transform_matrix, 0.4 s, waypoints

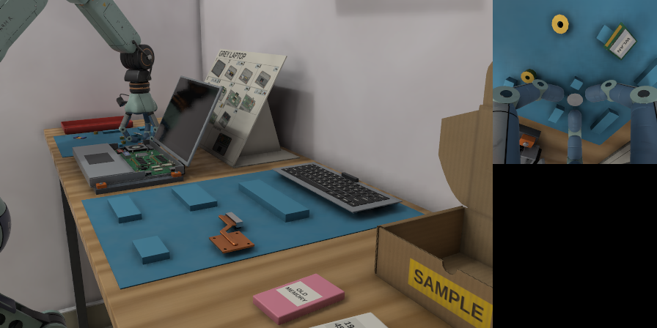R 434 248 1, 0 -1 -100, 100 0 0, 31, tips 0 -24 133, 20 11 133, -20 12 133. Base. Camera 99 -1183 345, 41 87 -28, 90 -43 -2
matrix: 0.003 1.000 -0.005 0.434 1.000 -0.003 -0.006 0.248 -0.006 -0.005 -1.000 0.001; gripper: 0.031; thumb: 0.000 -0.024 0.133; index: 0.020 0.011 0.133; middle: -0.020 0.012 0.133
base: 0.000 0.000 0.000

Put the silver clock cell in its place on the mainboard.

matrix: 0.003 1.000 -0.005 0.434 1.000 -0.003 -0.006 0.248 -0.006 -0.005 -1.000 0.000; gripper: 0.019; thumb: 0.000 -0.018 0.133; index: 0.015 0.008 0.133; middle: -0.015 0.009 0.133
